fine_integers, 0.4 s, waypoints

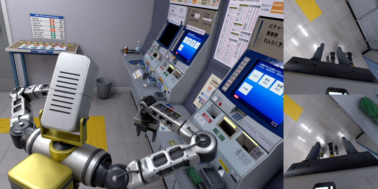R 372 -191 174, 21 0 -98, 0 -100 0, 70. L 374 189 153, 31 -6 -95, -18 -98 0, 42. Base. Camera -362 -414 778, 84 31 -44, 40 -91 11
37242,-19081,17395,-31216,-2,-3268,7031,37383,18907,15270,30613,-2727,4894,4200,0,0,0

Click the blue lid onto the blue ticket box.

37321,-19124,17381,-31184,-79,-3299,6944,37506,18834,15215,30640,-2597,4902,4200,4547,-255,-1160
